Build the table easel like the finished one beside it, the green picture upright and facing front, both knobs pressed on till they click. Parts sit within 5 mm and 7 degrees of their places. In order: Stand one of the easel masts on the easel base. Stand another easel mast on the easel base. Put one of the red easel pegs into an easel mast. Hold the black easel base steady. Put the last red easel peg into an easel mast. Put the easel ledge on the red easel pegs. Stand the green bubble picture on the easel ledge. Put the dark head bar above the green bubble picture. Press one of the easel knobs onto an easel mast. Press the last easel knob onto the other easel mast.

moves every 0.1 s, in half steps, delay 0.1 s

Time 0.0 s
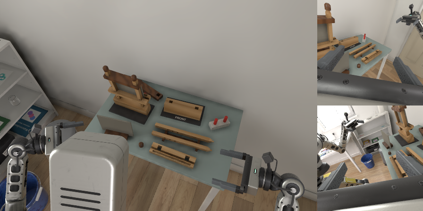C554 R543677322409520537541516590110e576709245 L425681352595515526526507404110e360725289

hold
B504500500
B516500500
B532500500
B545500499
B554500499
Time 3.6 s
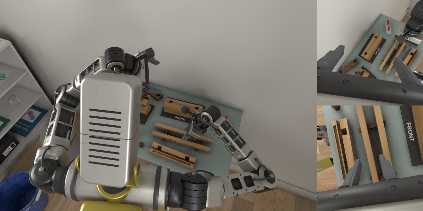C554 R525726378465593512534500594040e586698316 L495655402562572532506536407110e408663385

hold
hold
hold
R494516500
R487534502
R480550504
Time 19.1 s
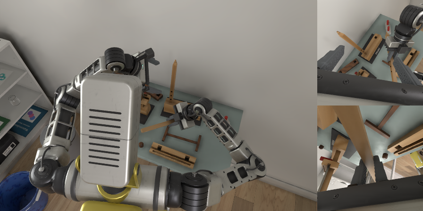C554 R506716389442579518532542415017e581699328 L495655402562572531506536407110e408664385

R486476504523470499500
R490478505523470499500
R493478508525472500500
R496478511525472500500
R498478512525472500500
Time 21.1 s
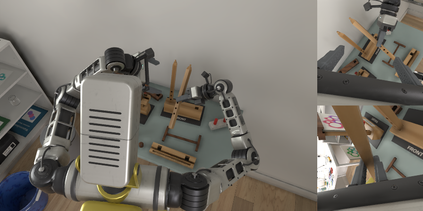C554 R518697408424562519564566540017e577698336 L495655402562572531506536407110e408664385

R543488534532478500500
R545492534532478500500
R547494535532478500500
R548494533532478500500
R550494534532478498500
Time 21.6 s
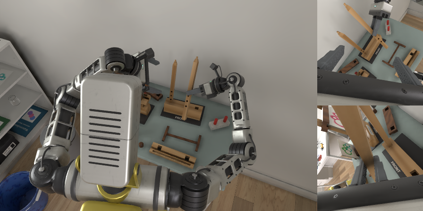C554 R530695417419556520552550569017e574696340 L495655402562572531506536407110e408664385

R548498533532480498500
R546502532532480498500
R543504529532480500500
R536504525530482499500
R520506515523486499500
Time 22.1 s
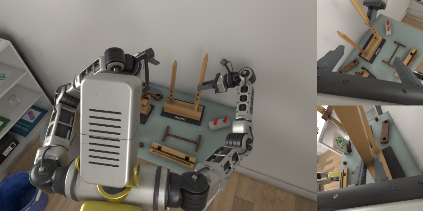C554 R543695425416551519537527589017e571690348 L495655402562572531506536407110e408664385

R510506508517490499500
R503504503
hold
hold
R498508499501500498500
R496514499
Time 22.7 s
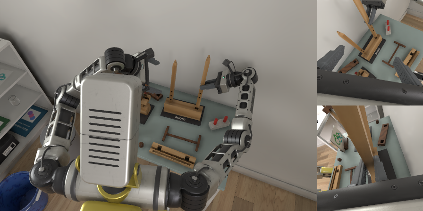C554 R545696427415549520531517593017e569688350 L495655402562572531506536407110e408664385

R496518499
R499518497
R499524496
R497532495
R497538495
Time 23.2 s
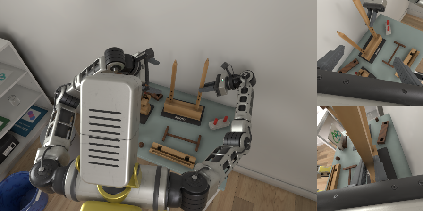C554 R544701426415550520532517593017e570691349 L495655402562572531506536407110e408664385

R497538495
R499530496
R499522497
R499516497
R501512498
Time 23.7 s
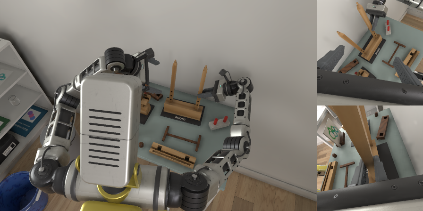C554 R543710425415550519532517593017e570695346 L495655402562572531506536407110e408664385

R500508500
hold
hold
R500504500
R500502500501498498523
hold
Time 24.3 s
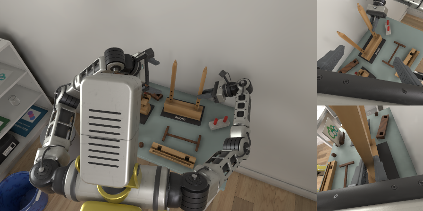C554 R543710425415549520531517593017e570696346 L495655402562572531506536407110e408664385

R498498499500500500500
hold
hold
hold
R513494498
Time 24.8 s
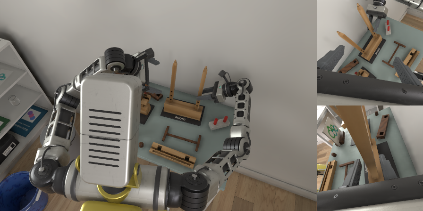C554 R543710425415550519531517594040e570696346 L495655402562572531506536407110e408664385

R525486494
R534478493
R539478490
R533480484
R522484474501500503500
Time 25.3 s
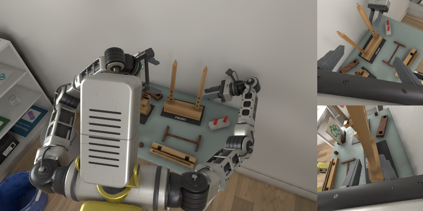C554 R551706423415550519531517593040e572692346 L495655402562572531506536407110e408664386

R516490453
R512492432501500503500e533536435
R507492424e533534427
R503494429e532520431
R500496451498498499500
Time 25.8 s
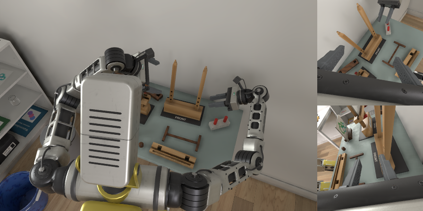C554 R554703407415548520531516594040e579698332 L495655402562572531506536407110e408664386

R497500472499498497500
R498500489
hold
R500500500
hold
B498500500
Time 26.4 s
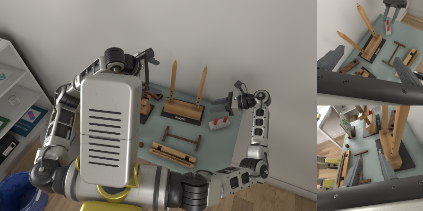C554 R554703402415549519531516594040e582698325 L495655402562572531506536407110e408664386

B490500500
B476500500
B464500500
B462500500
B471500500
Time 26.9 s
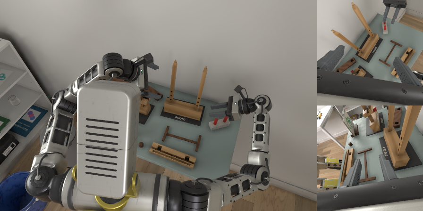C554 R553703393415549519531516594040e581698316 L494655394562572531506536407110e407664377

B487500499
B499500492
B503500478
L502500501 B502500463
R503500497 L503498497 B500500449
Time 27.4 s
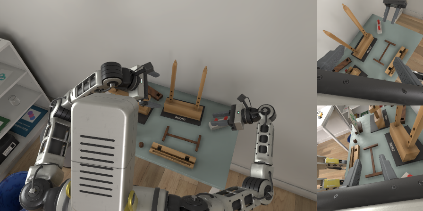C554 R555703383416549522533516593040e581698306 L496655386563572530503536407110e408664371

R503500497500502500500 L503500499 B500500439
B500500432
L503500499 B500500428
R500500500 B499500426
B499500428
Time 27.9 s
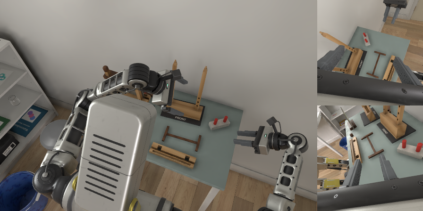C554 R577703359423549541554516582040e585698277 L521655374568572515482536408110e432663381

B500500434
B500500444
B500500455
R497500501 L497500501 B500500468
B500500482
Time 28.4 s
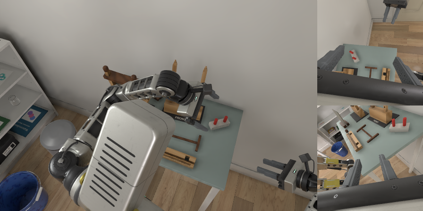C554 R593703330435549557572516568040e582698249 L542655358569572499462536415110e456663384

R499500504
R499500504 L497500501
hold
hold
hold
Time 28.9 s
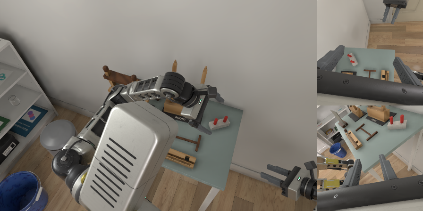C554 R594703327436549559574516566040e581699245 L544655356569572497459536416110e459664385

L498498499504502501460
L498498499509506505460
L503504499516512508460
L506514500523518512472
L512524502527520513500
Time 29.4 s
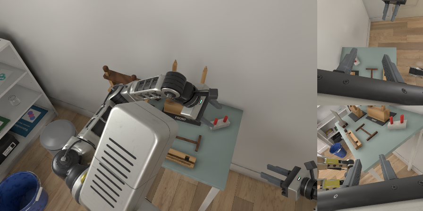C554 R594703327436549559574516566040e581699245 L544655356567574498454540421056e460662384

L516528503527520513500
L517532506525522513500
L518536508525524513500
L518538510525524513500
L519540513525524513500
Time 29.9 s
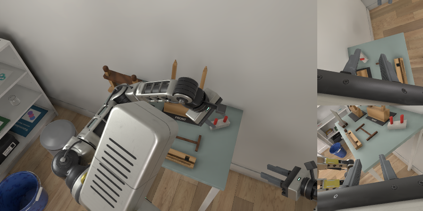C554 R594703327436549559574516566040e581698245 L548663357558581505435550443042e463659382

L518542515523524512500
L520544517523526512500
L518546521523526512500
L518548523523526512500
L517550525521526511500
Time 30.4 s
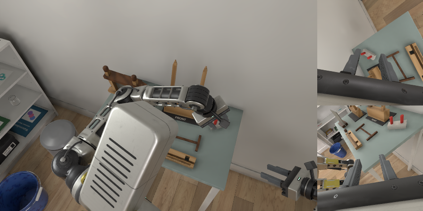C554 R594703327436549559574516566040e581698245 L553674361550586511419551472042e466660380

L516550527521526511500
L515550530522528510500
L513550532522528510500
L512550534522528510500
L511550535522528510500
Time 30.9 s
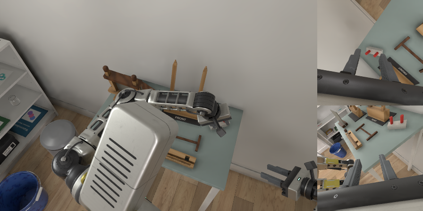C554 R594703327436549559574516566040e581698245 L557688368545588517411545504042e467664380

L510552539522526510500
L509552541522526510500
L507550541522528510500
L505550542522528510500
L504550544524526510500
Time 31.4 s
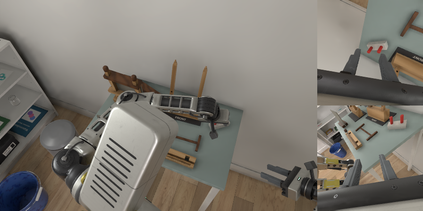C554 R594703327436549559574516566040e581698245 L560702379542587524412533535042e467668380

L502550543524526510500
L502548543524526510500
L500546542525524508500
L498542537525524508500
L495538532524522510500
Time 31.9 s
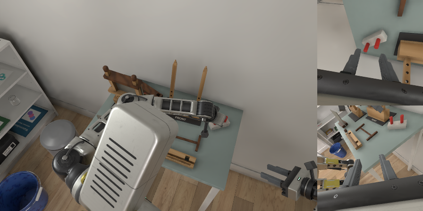C554 R594703327436549559574516566040e581698245 L561715390542585533422514561042e466671380

L495528521518516508500
L496518511513510506500e496510501
L497508503e496508501
L500502500502502501500e496504501
L500500500
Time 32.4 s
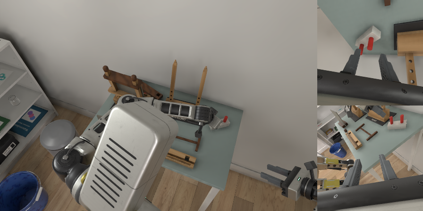C554 R594703327436549559574516566040e581699245 L560722395541582540430500572042e465674381

hold
L501502503
L508514509
L514530513
L522544522500498500500
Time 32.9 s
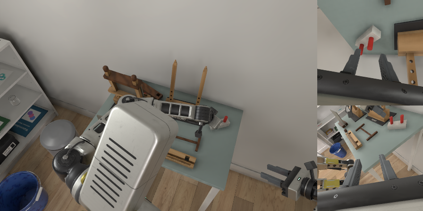C554 R594703327436549559574516566040e581698245 L560723396541582540431500572042e466675380

L527550526
L523548525
L521540520
L514530515
L509520510
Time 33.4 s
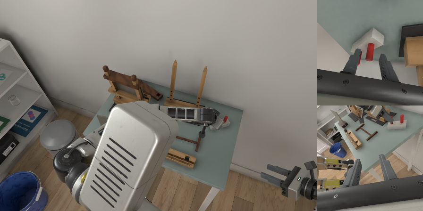C554 R594703327436549559574516566040e581698245 L566735402541582540430500571042e472681374

L504510506
hold
hold
L501500498498500499460
L500500500500500500460
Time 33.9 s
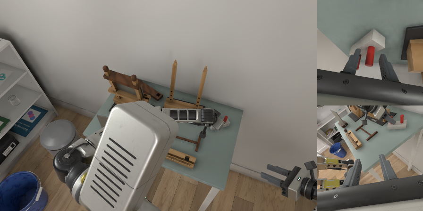C554 R594703327436549559574516566040e581698245 L568737404541582540430500572042e474682372

L500500500500500500476
hold
hold
hold
L500486500
L500472500
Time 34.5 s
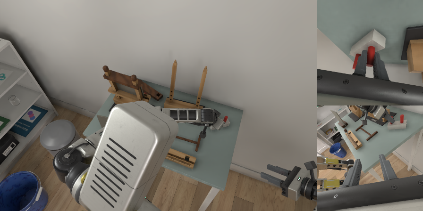C554 R594703327436549559574516566040e581698245 L568737404541582540430500572015e474682372

L500462500
R499500502500500500460 L500458500
R491500514 L496454505498496499500
R482502530 L490450505494492498500
R467510554496502499500 L480436508488482498500
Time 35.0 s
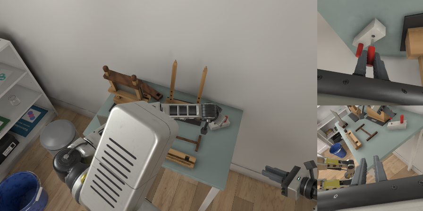C554 R594703328436549559574516566001e581699246 L567728404541582540429501571015e473677374

R453518575492506499500 L470426513482474496500
R444526585486512497500 L464426513480470495500
R441530588482516498500 L463434511480468495500
R441530588482518498500 L466440507480466495500
R441532586482518498500 L466448507480466495500
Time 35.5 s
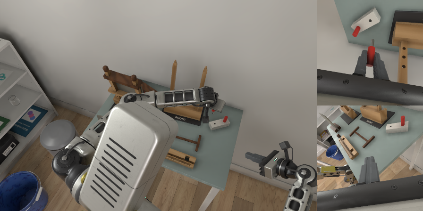C554 R581709347441556559578522558000e579702256 L560709407535586536415513552015e469668378

R440534585482518498500 L465454505482466496500
R440534585482520498500 L465458505482466496500
R438534583482520498500 L466464506485466495500
R438534583482520498500e472508571 L469468504485466495500
R438536583484522499500 L467472504485464495500
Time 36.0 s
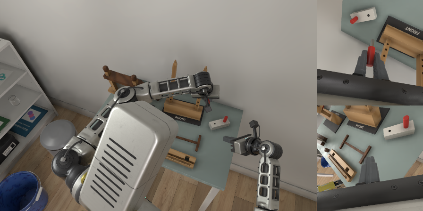C554 R565718370452567557587529540000e576704272 L550697408528591531405523520015e465662381

R438536583485522499500 L467474504485464493500
R439536581485522499500 L469476504487464494500
R437538580485522499500 L470480502487464494500e487502508
R437540580485524499500 L470482502487464494500e482502509
R437542580487524500500 L469486504489464494500
